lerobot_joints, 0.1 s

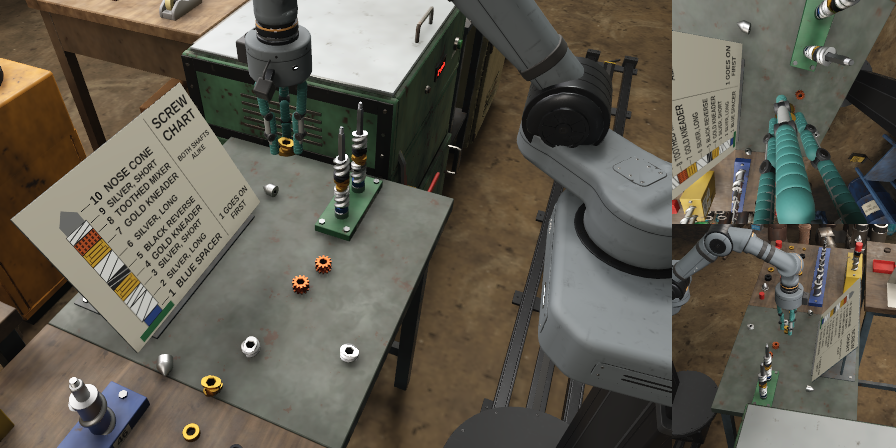R joints 41 -39 38 80 -20 73 17, 605 -125 249, 1 0 -100, -64 -77 0, 31. Torso joints 820. Base. Camera 265 612 841, 23 -67 -70, -95 -32 -1
{"j1.pos": 41.3, "j2.pos": -38.6, "j3.pos": 37.9, "j4.pos": 80.1, "j5.pos": -20.3, "j6.pos": 72.7, "j7.pos": 16.8, "grip.pos": 24, "t1.pos": 819.7, "forward.pos": 0.0, "left.pos": 0.0, "turn_left.pos": 0.0}

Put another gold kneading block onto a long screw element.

{"j1.pos": 44.2, "j2.pos": -35.7, "j3.pos": 34.3, "j4.pos": 80.3, "j5.pos": -21.8, "j6.pos": 77.7, "j7.pos": 9.6, "grip.pos": 20, "t1.pos": 819.7, "forward.pos": 0.0, "left.pos": 0.0, "turn_left.pos": 0.0}
